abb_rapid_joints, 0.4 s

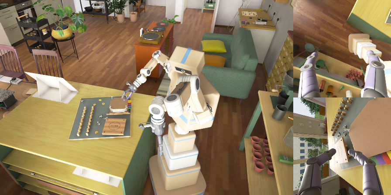R joints 17 84 -47 127 -4 -19 -116, 432 -320 151, 77 39 -50, -36 -38 -85, 32, tips 0 -24 146, 0 24 147. L joints 158 1 126 77 84 72 -58, 339 424 443, 0 0 -100, 0 -100 0, 126, tips 0 75 146, 0 -74 147. Torso joints 575. Base. Camera 519 1038 1241, -16 -76 -63, -98 22 -1
T_ROB_R: MoveAbsJ [17.0,84.1,-46.6,127.2,-4.3,-18.7,-115.7], vmax, fine, tool0;
T_ROB_R: g_MoveTo 31.7;
T_ROB_R: Set_thumb [0.0,-24.3,146.2];
T_ROB_R: Set_index [0.0,24.0,146.6];
T_ROB_L: MoveAbsJ [157.6,1.1,126.2,77.0,84.2,72.3,-57.8], vmax, fine, tool0;
T_ROB_L: g_MoveTo 126.1;
T_ROB_L: Set_thumb [0.0,74.5,146.0];
T_ROB_L: Set_index [0.0,-74.1,146.5];
Set_torso [574.7];
Set_base [0.0,0.0,0.0];

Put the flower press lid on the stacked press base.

T_ROB_R: MoveAbsJ [32.8,57.9,-50.0,134.1,-37.0,-53.4,-92.0], vmax, fine, tool0;
T_ROB_R: g_MoveTo 32.2;
T_ROB_R: Set_thumb [0.0,-24.8,145.8];
T_ROB_R: Set_index [0.0,24.6,146.7];
T_ROB_L: MoveAbsJ [157.6,1.2,126.2,76.9,84.2,72.3,-57.8], vmax, fine, tool0;
Set_base [-0.1,-0.1,0.0];
